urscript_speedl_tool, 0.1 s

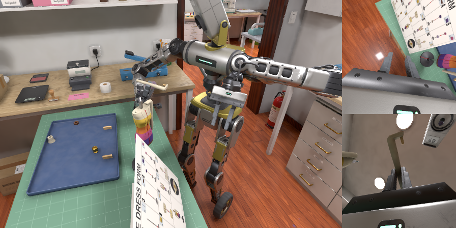R -108 462 926, 27 -89 -36, 36 -25 90, 14. L 167 447 598, -26 87 -41, -90 -7 44, 34. Base. Camera 751, 0 56 83, 100 0 0

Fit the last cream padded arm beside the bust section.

speedl(in_tool([-0.001, -0.042, -0.001, 0.10, -0.65, 0.32]), a=5) # right
rq_move(233) # right
speedl(in_tool([0.010, 0.223, -0.034, 0.01, -0.09, -0.44]), a=5) # left
rq_move(176) # left
set_base([0.000, 0.000, 0.00])
